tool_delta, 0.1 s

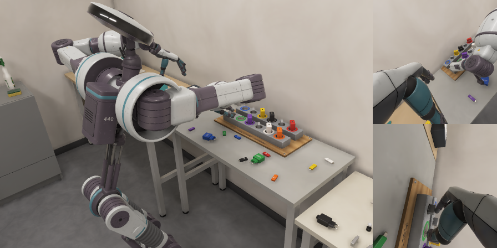R 181 918 1702, 82 56 -11, 14 -2 99, 33, tips 21 21 153, 21 94 155, 9 55 92. L -143 682 1769, 0 100 0, -92 0 -38, 119, tips 22 14 152, 30 -130 154, 6 -130 154. Base. Camera 1008, -5 50 87, 100 9 0

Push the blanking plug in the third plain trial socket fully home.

R507499503501501497499t500499500i500498500m500500500 L499499501 B500500500
